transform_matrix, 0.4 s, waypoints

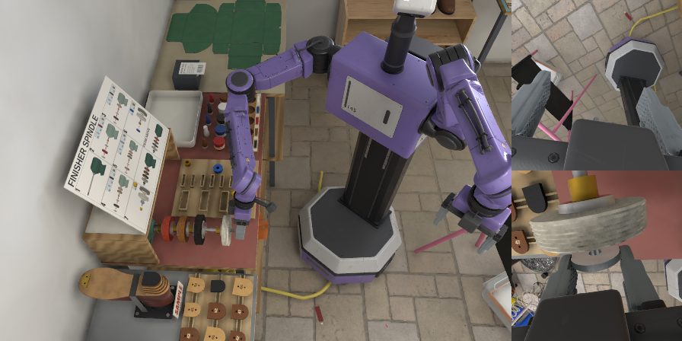R 620 -110 105, 28 7 -96, -73 -63 -26, 47. L 423 413 492, 0 0 -100, 0 -100 0, 94. Camera 1018 396 1347, -40 -42 -82, -69 73 -4
right matrix: 0.620 -0.732 0.283 0.620 -0.774 -0.630 0.068 -0.110 0.129 -0.262 -0.957 0.105; gripper: 0.047
left matrix: 1.000 -0.001 0.001 0.423 -0.001 -1.000 0.000 0.413 0.001 0.000 -1.000 0.492; gripper: 0.094

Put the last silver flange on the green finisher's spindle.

right matrix: 0.618 -0.731 0.291 0.646 -0.774 -0.631 0.058 -0.141 0.141 -0.261 -0.955 0.103; gripper: 0.036
